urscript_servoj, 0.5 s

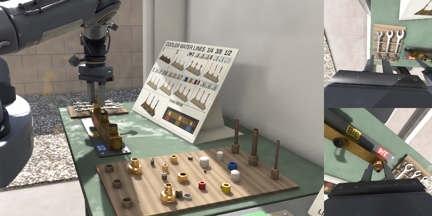R joints -35 86 42 58 -60 73 -137, 380 274 857, 0 1 -100, -63 78 0, 32. L joints 27 24 -10 90 -15 56 -29, 409 492 950, 0 0 -100, 0 -100 0, 24. Torso joints 529. Base. Camera 195 -843 1131, 34 91 -26, 94 -35 1
servoj([-0.6177, 1.5061, 0.7401, 1.0051, -1.0442, 1.2813, -2.3978]) # right
rq_move(181) # right
servoj([0.4686, 0.4145, -0.1819, 1.5628, -0.2531, 0.9783, -0.5069]) # left
rq_move(200) # left
set_torso([0.529])
set_base([0.000, 0.000, 0.0000])

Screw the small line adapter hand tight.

servoj([-0.6408, 1.4898, 0.6834, 1.0004, -0.9858, 1.2572, -2.0135]) # right
rq_move(254) # right
set_base([0.000, 0.000, -0.0002])
